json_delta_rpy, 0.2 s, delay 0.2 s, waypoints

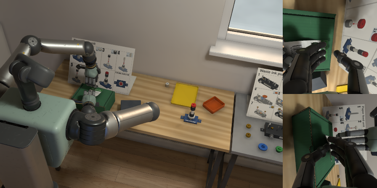R 536 -5 124, 85 37 -37, 41 -3 91, 0, tips 0 -9 144, 23 3 146, 0 6 147, -23 8 146. L 645 2 132, 13 -1 -99, 99 -7 13, 20, tips 0 20 145, 23 -18 147, 0 -18 146, -23 -18 146. Base. Camera -678 -627 1430, 70 18 -69, 27 -96 2

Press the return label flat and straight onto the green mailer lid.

{"right": {"position": {"x": 0.0, "y": 0.4, "z": 0.2}, "rotation": {"roll": 0.0, "pitch": -0.1, "yaw": 0.4}, "grip": 0.01, "thumb": {"thumb_x": 0.0, "thumb_y": 2.1, "thumb_z": -0.2}, "index": {"index_x": 0.0, "index_y": -0.8, "index_z": -0.6}, "middle": {"middle_x": 0.0, "middle_y": -3.3, "middle_z": -1.2}, "ring": {"ring_x": 0.0, "ring_y": -0.1, "ring_z": 0.1}}, "left": {"position": {"x": -0.9, "y": -14.5, "z": -33.8}, "rotation": {"roll": -0.1, "pitch": -0.1, "yaw": 0.2}, "thumb": {"thumb_x": 0.0, "thumb_y": 0.2, "thumb_z": 0.5}, "index": {"index_x": 0.0, "index_y": 0.2, "index_z": -0.5}, "middle": {"middle_x": 0.0, "middle_y": -0.3, "middle_z": 0.1}, "ring": {"ring_x": 0.0, "ring_y": -0.3, "ring_z": 0.1}}, "base": {"forward": 0.5, "left": -0.9, "turn_left": 0.0}}
